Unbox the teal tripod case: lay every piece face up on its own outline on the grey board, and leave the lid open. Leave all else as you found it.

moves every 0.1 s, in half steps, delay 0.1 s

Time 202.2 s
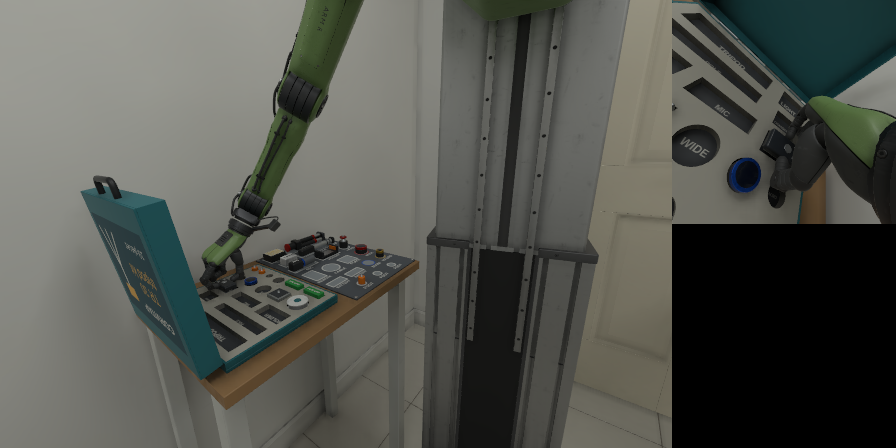C517 R428586419487599508434498425017t517525606i517568607m507545563r490543556e486479422

R542472480496476492500
R566482469496470492500
R584488463496468494500
R590494459498470496500t500503498i501495498
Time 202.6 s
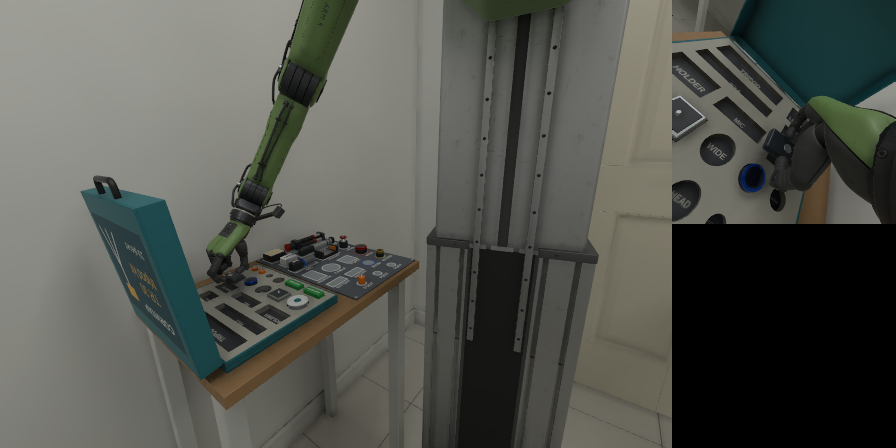C517 R436580415491600504447499415017t517525606i518568608m507545563r490543556e486470430

R590496459498472498500t500502499i500496499
R580498463498476500500
R566498471498482502500t500503498i501495498
R544500481498488502500t500502499
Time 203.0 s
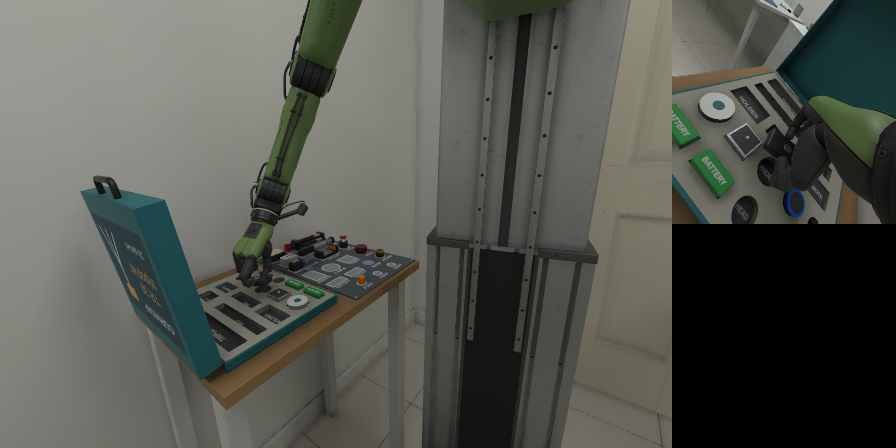C517 R454580407492600501465498406017t517525606i517569608m507545563r490543556e492466435

R520498490
Ri500496499
hold
hold
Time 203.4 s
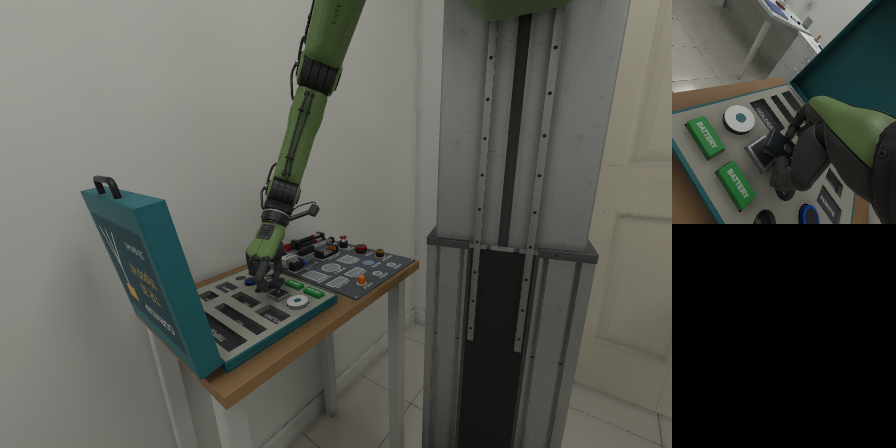C517 R460580404491600500470497405017t517525606i518568607m507545563r490543556e494466436

B500500496
B500500483
B500500465
R502500502 B500500449
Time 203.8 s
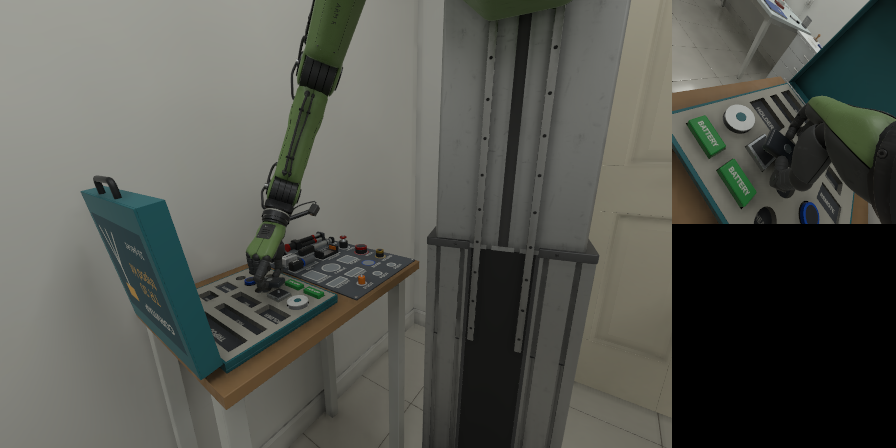C517 R460580406491600500469497405017t517525606i517568608m507545563r490543556e495466438

R502500504 B500500438
B500500433
B500500433
B500500439
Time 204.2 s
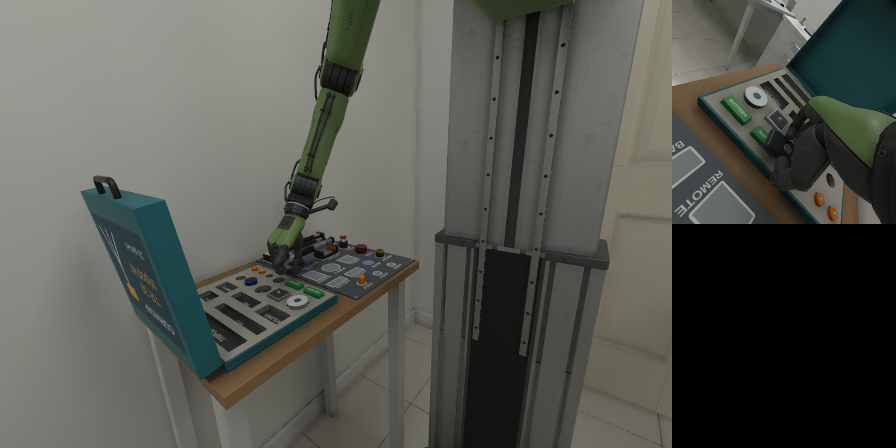C517 R470580424491600502453497412017t517525606i517568608m507545563r490543556e509466448

R500500498 B500500449
B500500465
B500500484
R497498497
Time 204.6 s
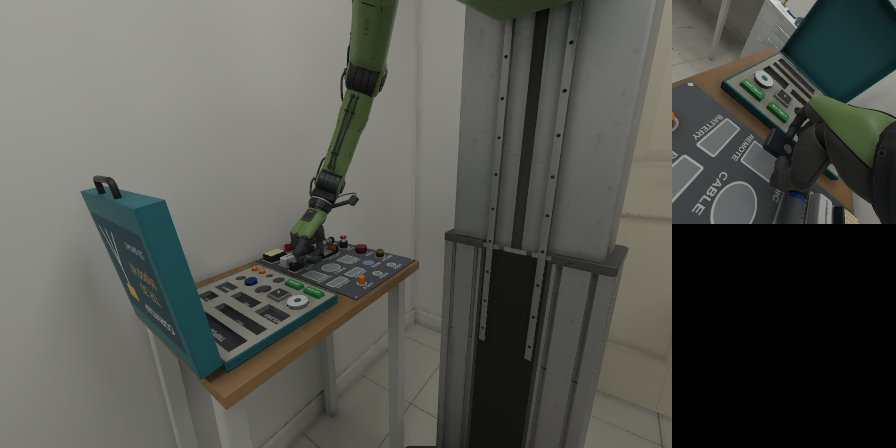C517 R480580438492600503440497420017t517525606i517568608m507545563r490543556e523466456

hold
hold
R502500499
hold
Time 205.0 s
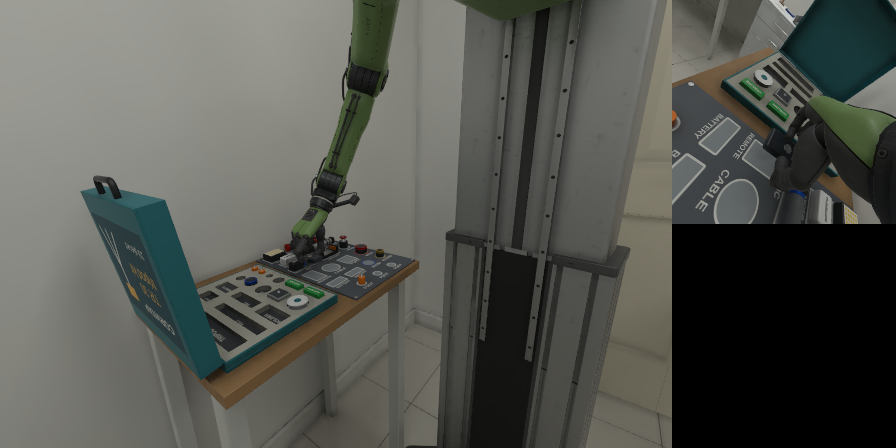C517 R480580437492600503440497420017t517525606i517568608m507545563r490543556e524466456

hold
hold
R500516500503504503500
R503532501504508505500t499502499
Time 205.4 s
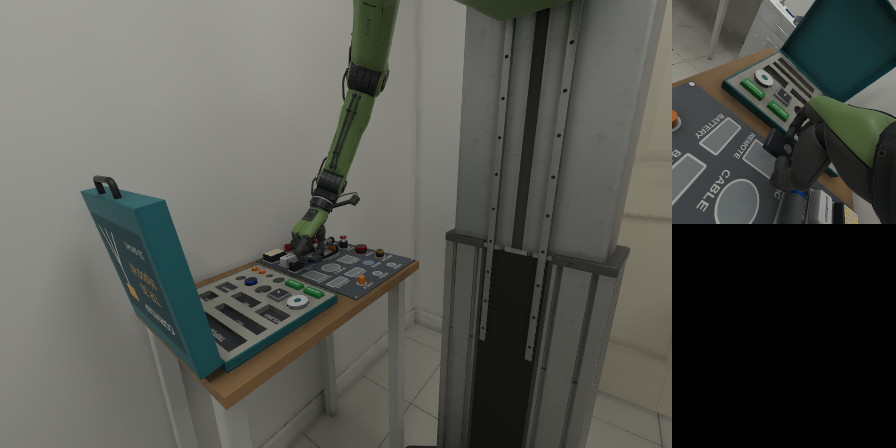C517 R480580437492600503440497420017t517525606i517568608m507545563r490543556e524466456

R503540501505510507500
R503540503506508506500
R502530499504506505500
R502520499
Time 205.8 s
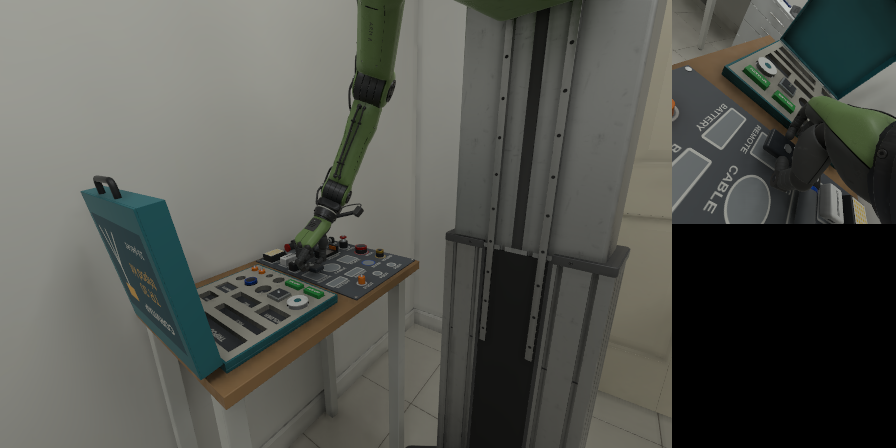C517 R481587438488599507435497424017t516525606i517569608m507545563r490543556e527474451

R499512498501502502500
R500508500i501497499
Rt500501500i500499500
Rt500499500i500501500
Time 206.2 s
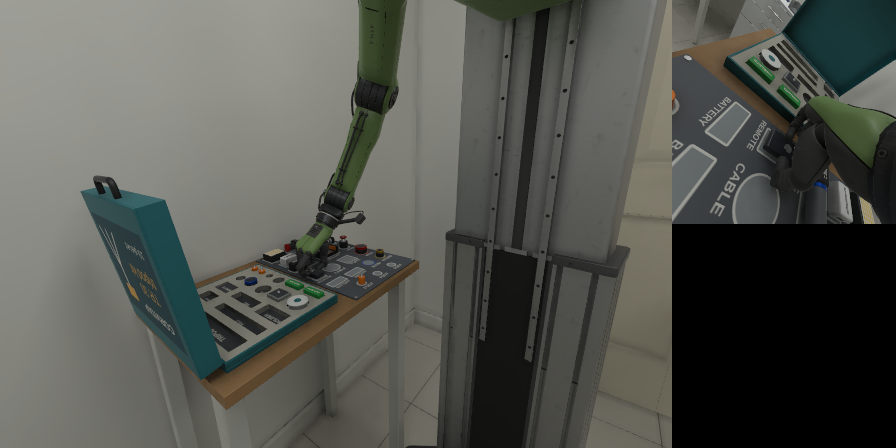C517 R481591438486599508434497425017t516525606i517569608m507545563r490543556e528477448

Rt500497500i500502500
Rt500496500i500503500
Rt499495500i499504500
Rt500497500i499504500m500499505r500498504
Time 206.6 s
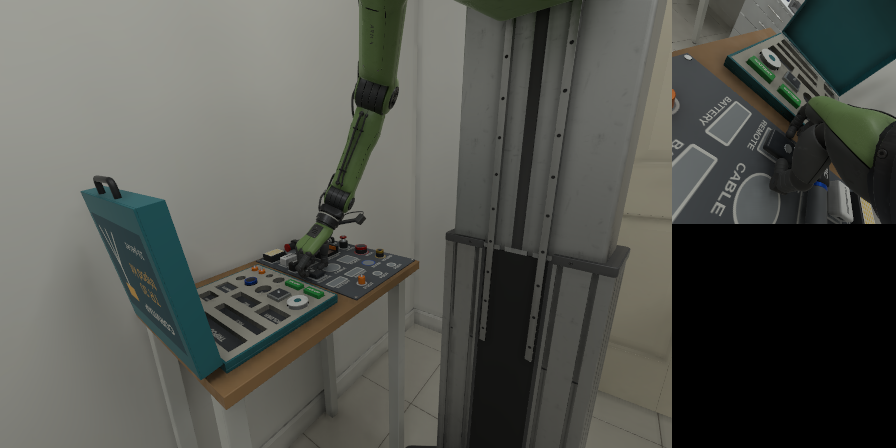C517 R481591438486599508434497425022t516521606i517572608m507545563r490543556e528477448

Rm500498507r500497506
Rm500498507r500498507
Rm500500506r500500506
hold
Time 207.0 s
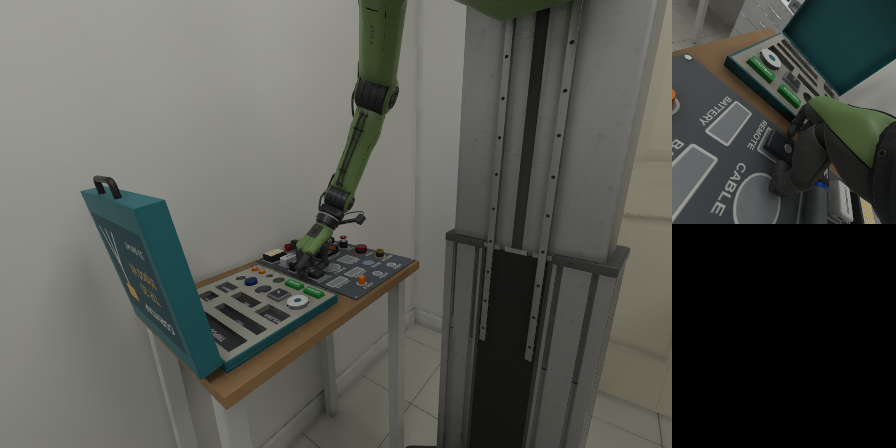C517 R481591438486599508434497425025t516519606i516575608m507543571r490540563e528477448

Rr500500502
Rm500500501
R500496500
R498480501497498497500
R494462502495498493500
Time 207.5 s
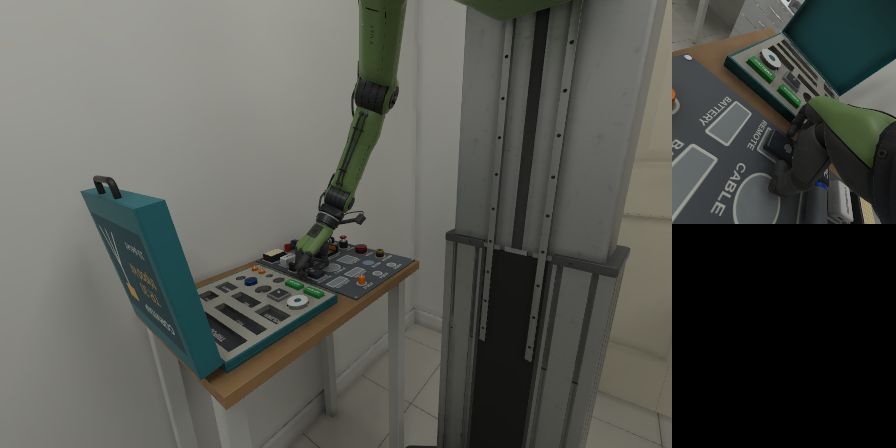C517 R481590438487599508434497425025t516519606i516575608m507543574r490540566e528477448

R474456505494508487500
R449462507490520484500t500504500i500496500
R432476506494530487500i501495500
R427490508497534491500i501495500
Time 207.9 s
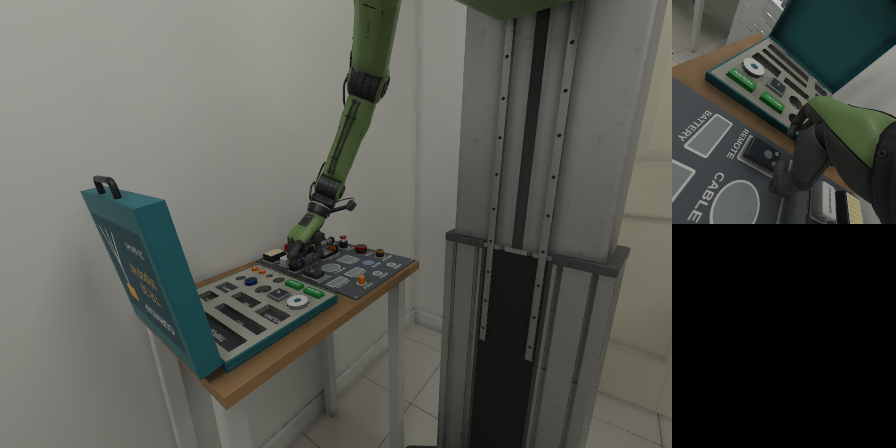C517 R476583439495600503429499429024t516520606i516574608m507543574r490540566e522469454

R425498509498536494500t500502500i500496500
R427500508497536497500i500497500
R427500510497538499500t501503500
R429502510500538500500t500500499i500498499
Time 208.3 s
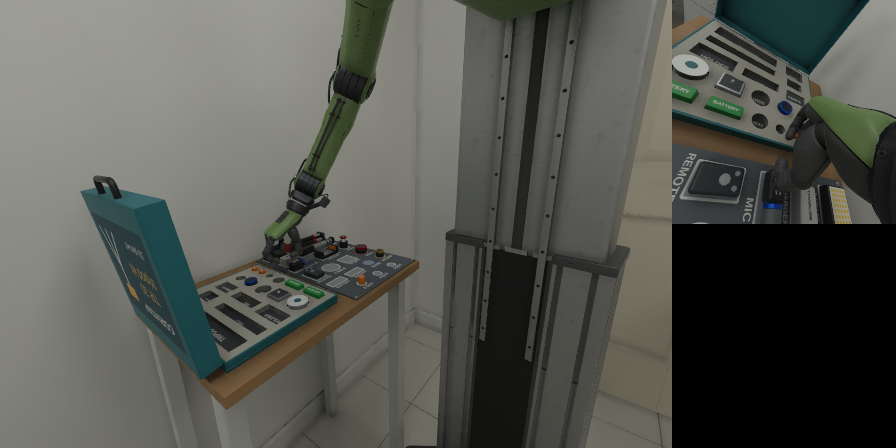C517 R461581441501600501414502449017t516524606i517568608m507543574r490540566e514469453

R431502509501536502500t501503499i501496498m500500499r500500499
R434502506501536502500t500500499i500499500m500500501r500500501
R443506507501532504500t500504499i500497499m500500499r500500499
R457512504501524504500t500500501i499503501m500500501r500500501
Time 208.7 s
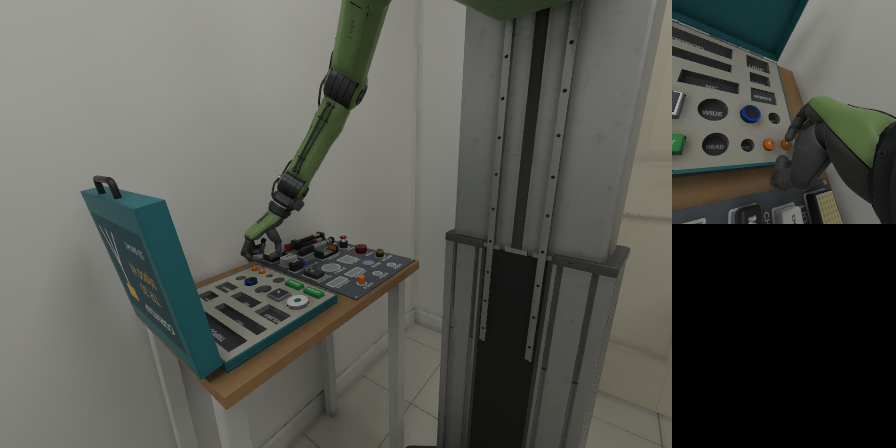C517 R446581442501600500403501475013t517526606i518565607m507543573r490540565e509472450

R477510502499514503500t500500501
hold
hold
hold
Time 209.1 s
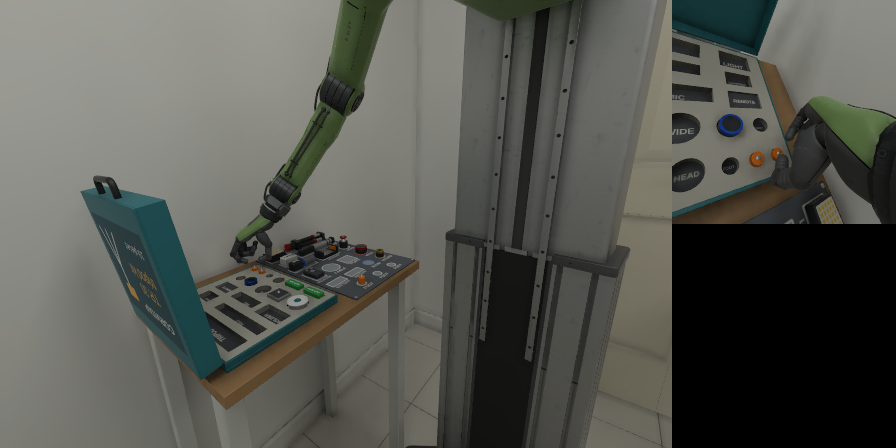C517 R441583443499600500401499486014t517527606i517568608m507543574r490540566e507476447

R500514500501500502500
R501524502501500504500
R500524500
R500516500
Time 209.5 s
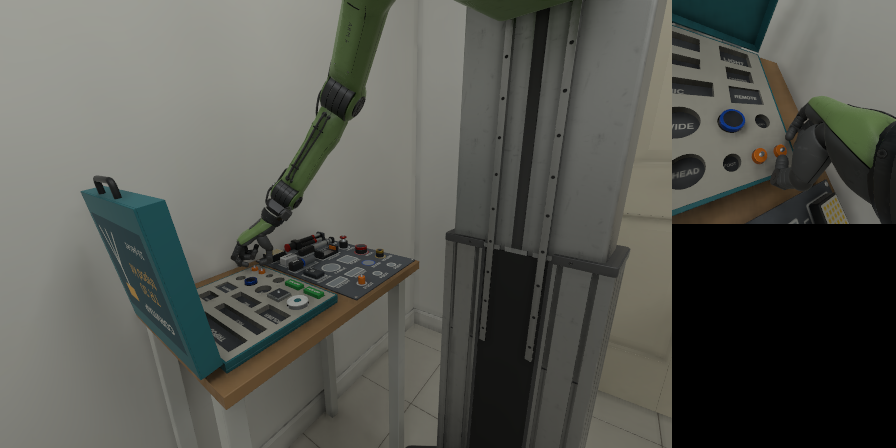C517 R441586444498600500401498486014t517527606i517568608m507543574r490540566e508479445

R500512500501502502500
R500508500
R500504500
hold
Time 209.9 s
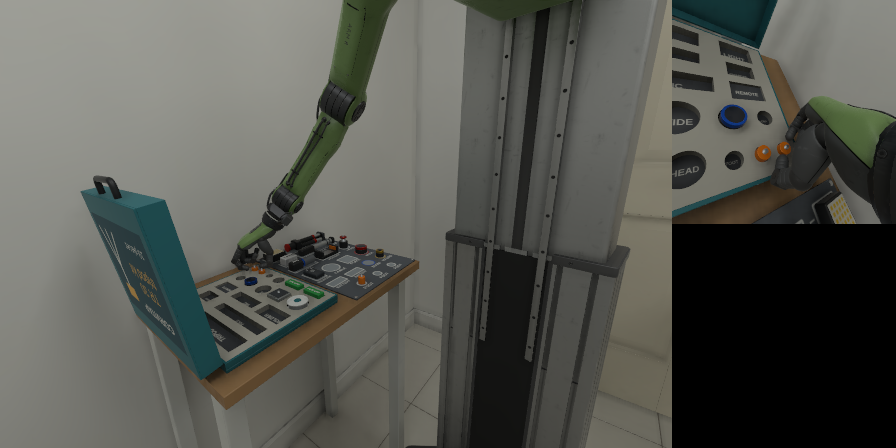C517 R440588443497600501401497487014t517527606i517568608m507543574r490540566e507482442

Rt501504500i501496500
Ri501495500
hold
Rt500503500i500495500
Ri500495500
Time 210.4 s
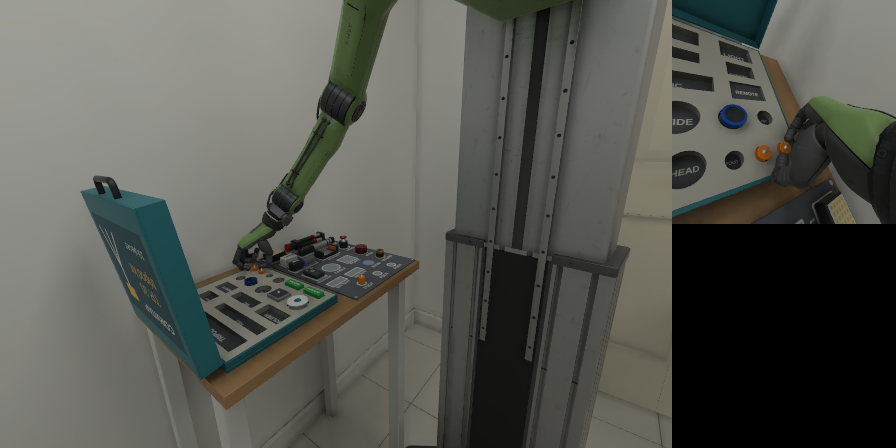C517 R440588444497600501401497487009t518529606i518564608m507543574r490540566e507482442

Ri500495500
Rt500499500i500499500
Rt501503498i501496498m500500498r500500498
Rt501507497i501493496m500500497r500500497
Rt501508497m500500497r500500497
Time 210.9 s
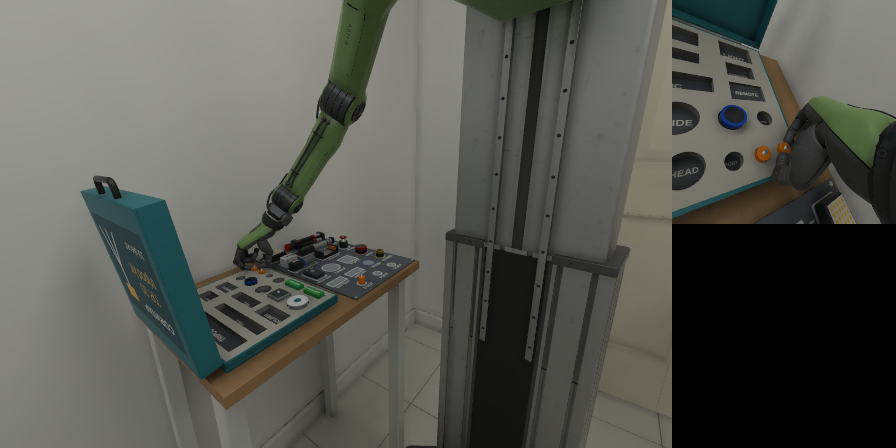C517 R440588443497600501401497487006t518531606i518560608m507543574r490540566e507482442

Rt500509497i502491496m500500497r500500497
Rm500500497r500500497
Ri502490496m500500497r500500497
Rm500500497r500500497
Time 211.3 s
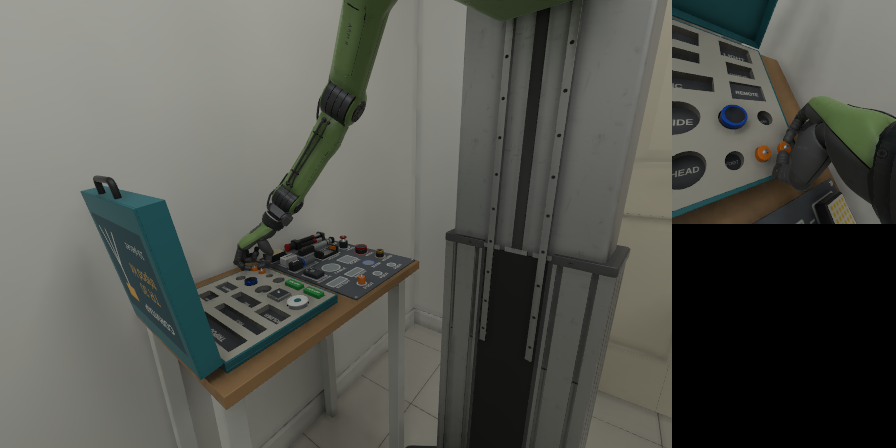C517 R440588443497600501401497487004t518532606i519560608m507543570r490540562e507482442

hold
Ri501490495m500500497r500501497
R500500500
R500496500
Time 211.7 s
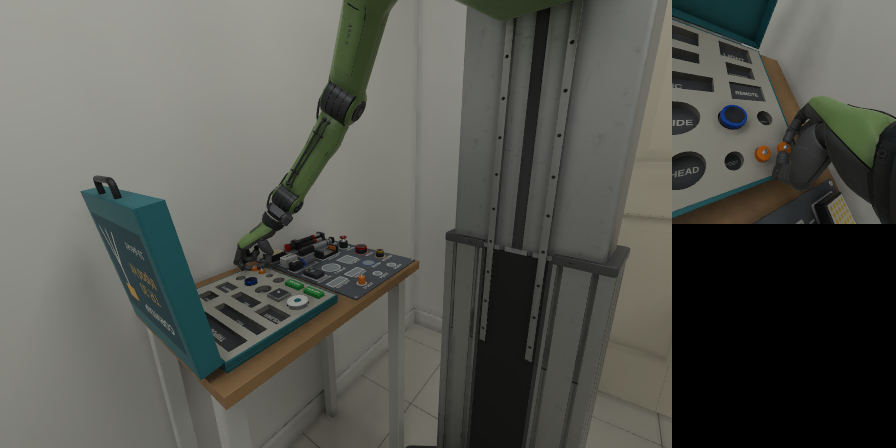C517 R440588443497600501401497487004t518532606i518560608m507543566r490541558e507482442

R500492500m500501498r500501499
R500486500499498498500
R501474502499496498500
R504462499499492496500m500501499r500501499
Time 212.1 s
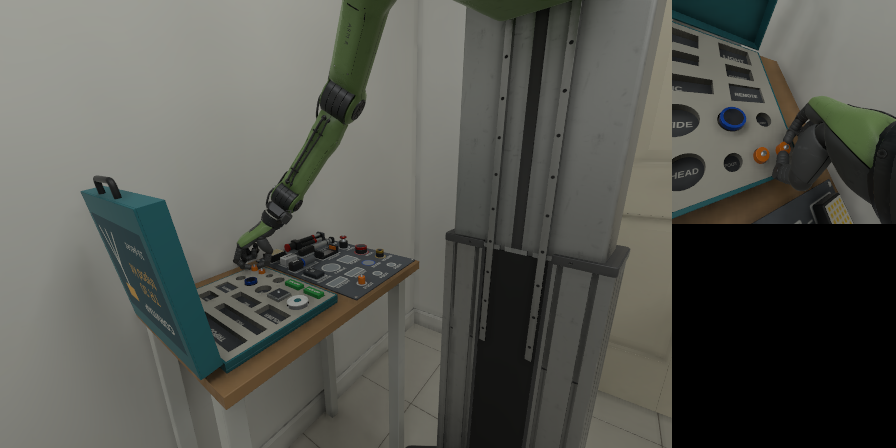C517 R440587443498600500401498487005t518532606i518560608m507544564r490542556e507480443

R526462483498482494500
R549468464495472493500
R570480451495466493500
R580488443495464493500
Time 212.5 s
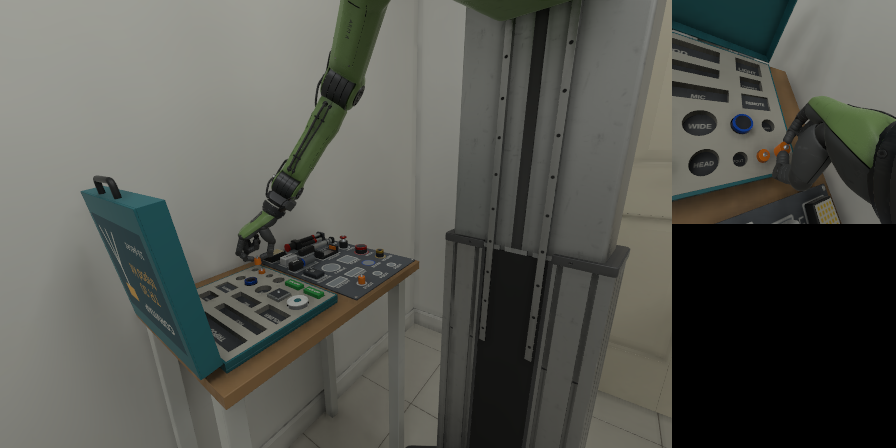C517 R445579440502600499403501474005t518532606i518560608m507545563r490543556e508471451

R587492438496464495500
R589492440497464499500
R589494440496466501500
R586494443497468503500
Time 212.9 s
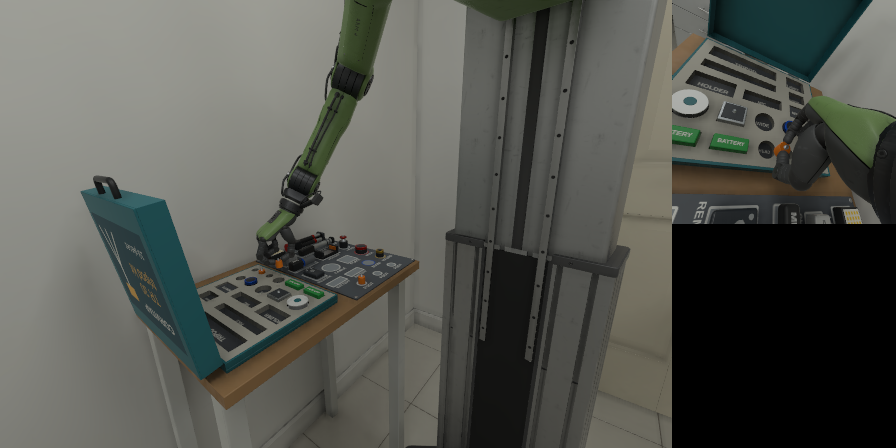C517 R463578427505600498413503450005t518532606i518560608m507545563r490543556e515467455

R574492451497476503500
R556492461497482503500
R531496479
hold
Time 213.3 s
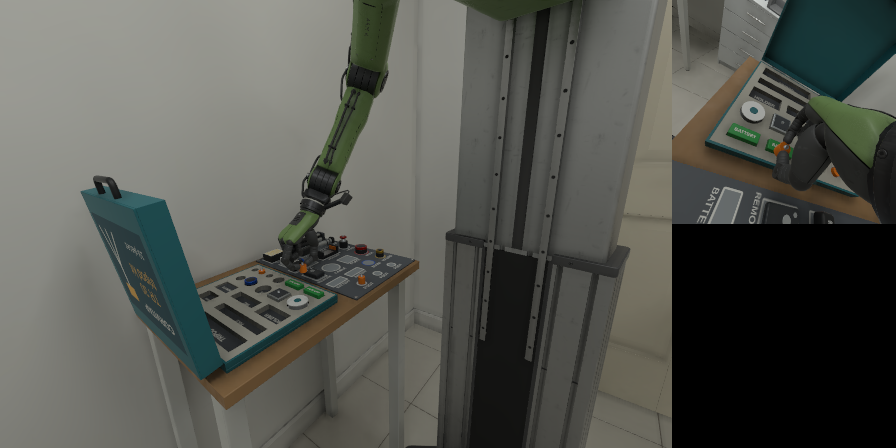C517 R478577417503600497424500435005t518532606i518560608m507545563r490543556e524466456

R500498500
hold
B500500499
B500500491
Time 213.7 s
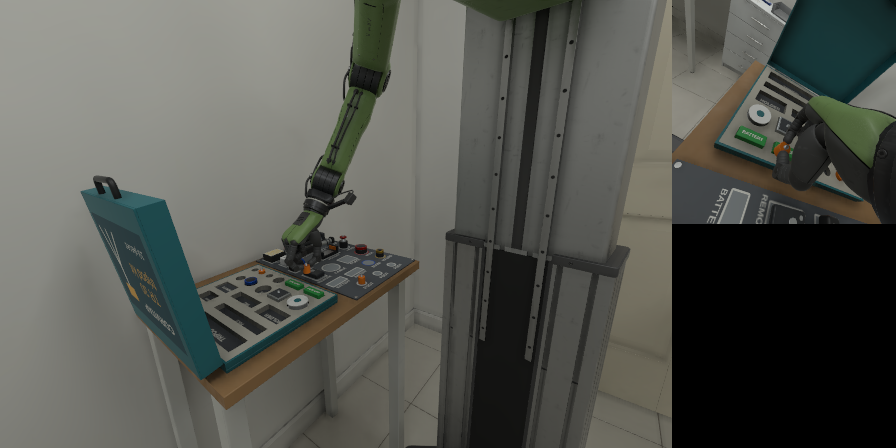C517 R479577416503600496425500434005t518532607i518560608m507545563r490543556e525466456

B500500476
R503500501 B500500458
B500500443
B500500435
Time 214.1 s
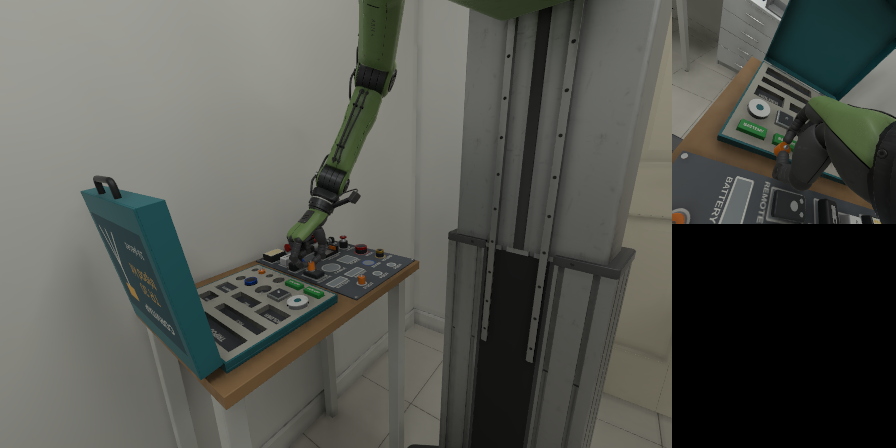C517 R483577421503600496421500439005t518532607i518560608m507545563r490543556e531466458

R501500502 B500500431
B500500434
B500500441
B500500453
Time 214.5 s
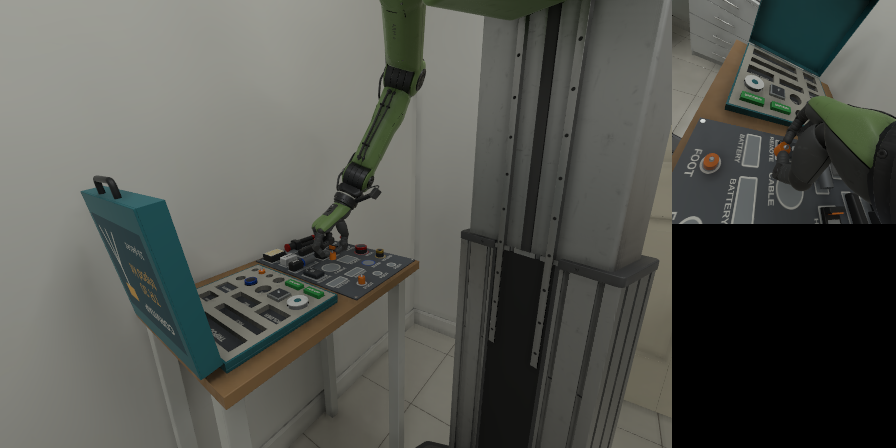C517 R497577436502600496411500455005t518532607i518560608m507545563r490543556e550466463

B500500468
R499500498 B500500486
R497498497 B494500502
B483500514
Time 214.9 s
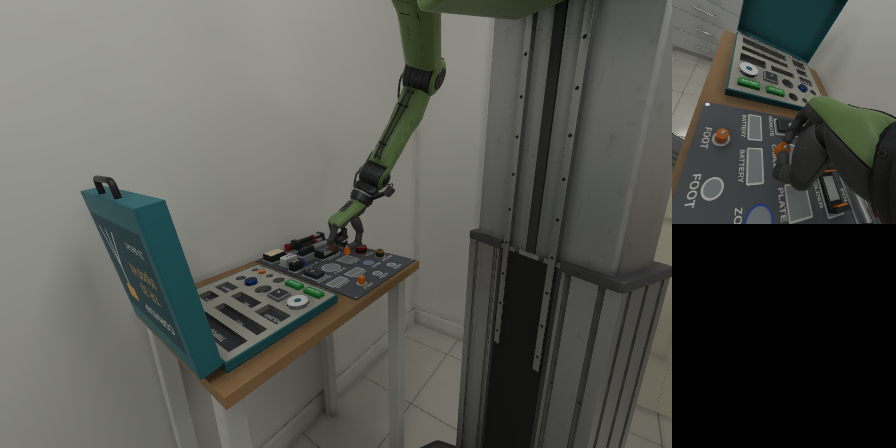C517 R505577443501600495406500465005t518532607i518560608m507545563r490543556e561466464

B470499524
B459499533
B449498540
B441498545
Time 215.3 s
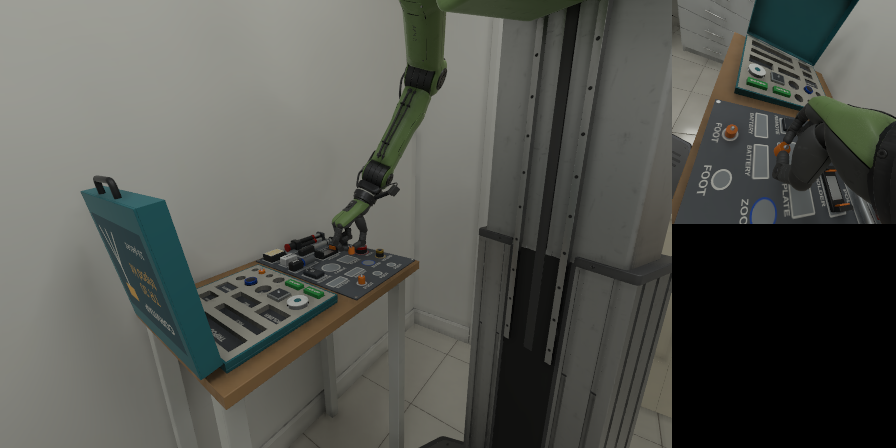C517 R509577442502600496409500459005t518532607i518560608m507545563r490543556e565466467

R499500498 B436497550
B434497551
B436497550
B439497546
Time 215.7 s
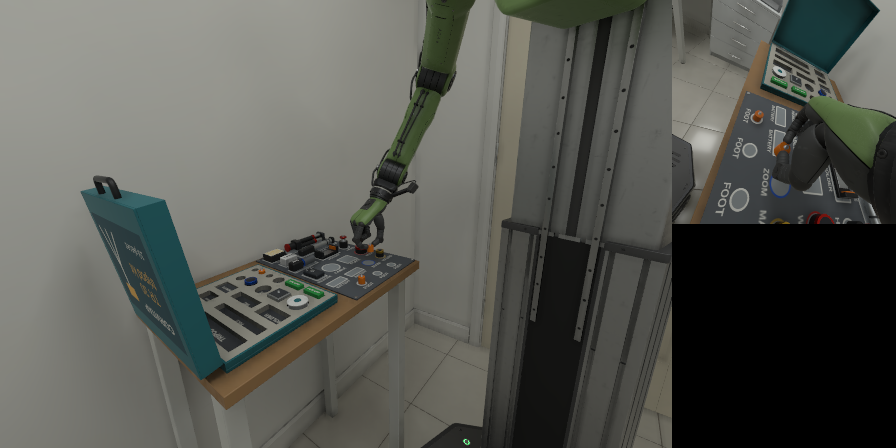C517 R522577444502600496416500446005t518532606i518560608m507545563r490543556e573466477

B446498541
B455498534
B466499526
R497500499 B479499516
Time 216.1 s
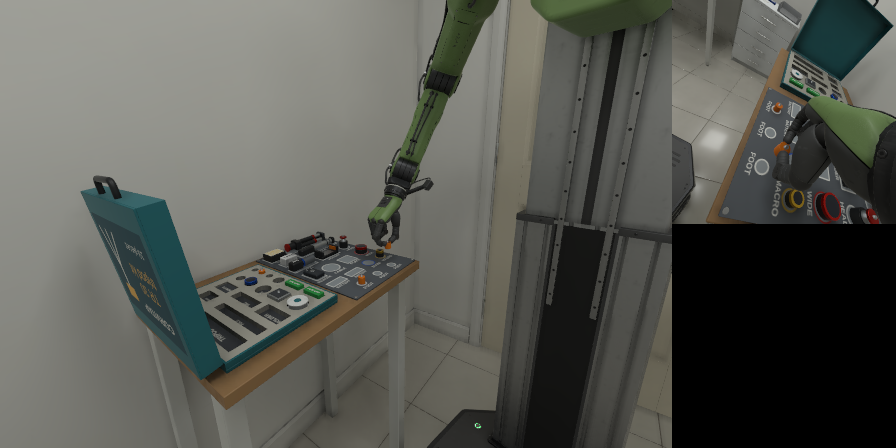C517 R534577448503600496423500436005t518532607i518560608m507545563r490543556e580466487

B491499506
hold
hold
hold
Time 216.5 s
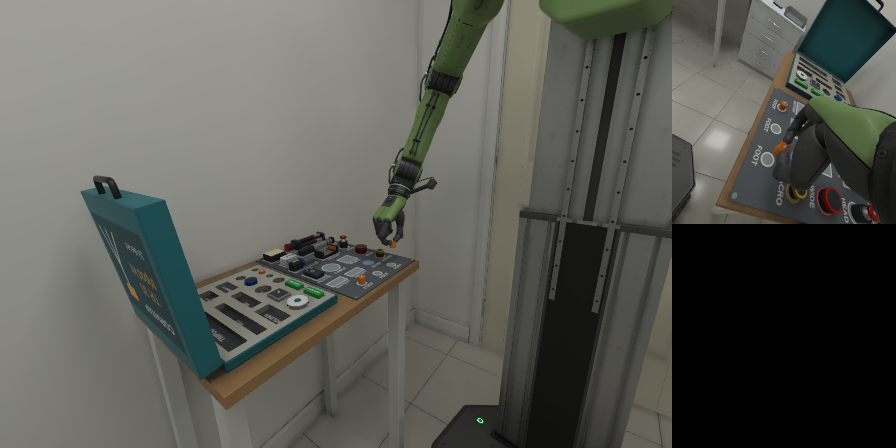C517 R537577450503600496425500434005t518532607i518560608m507545563r490543556e582466489

hold
hold
hold
hold
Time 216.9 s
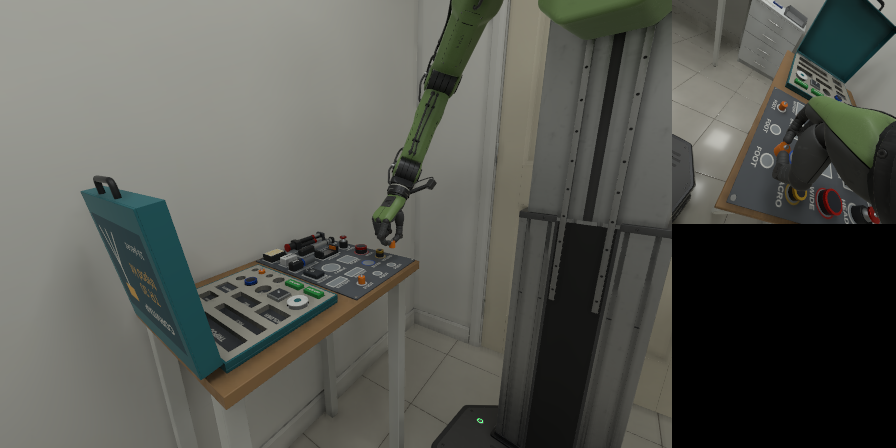C517 R536577449503600496425500434005t518532607i518560608m507545563r490543556e582466489

hold
R497520497501504504500 B500500500
R495538498503506508500
R497548497505508509500
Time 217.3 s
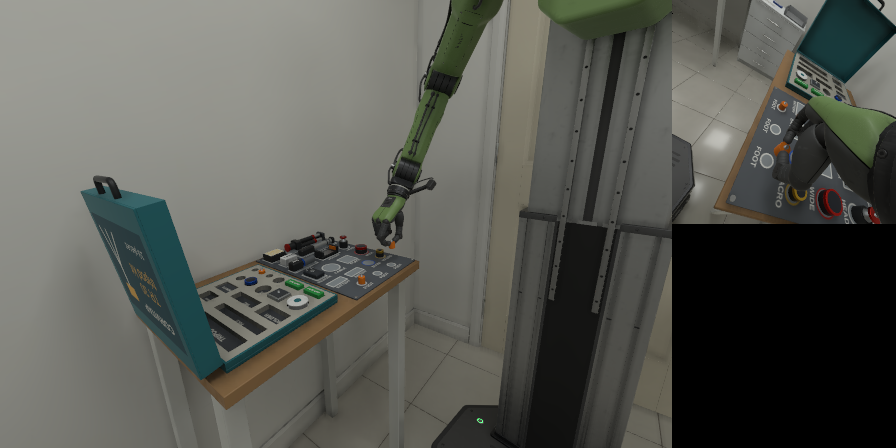C517 R536578449502600497424499435005t518532607i518560608m507545563r490543556e583468488

R499548496505508507500
R501536496
R501522497503502503500
R500512500
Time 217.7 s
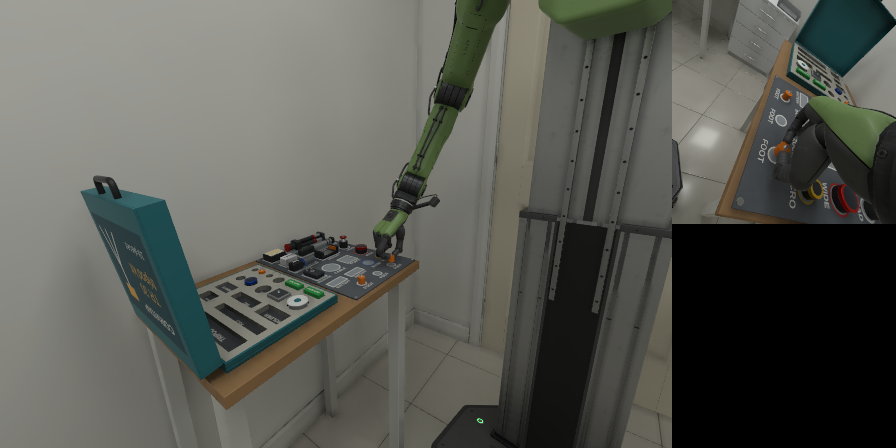C517 R535587449497600499421497439005t518532607i518560608m507545563r490543556e587477481

R500508500t501506497i502493496
Rt500502499i500497499
R500500500t500499500i500501500
Rt500497500i500502500
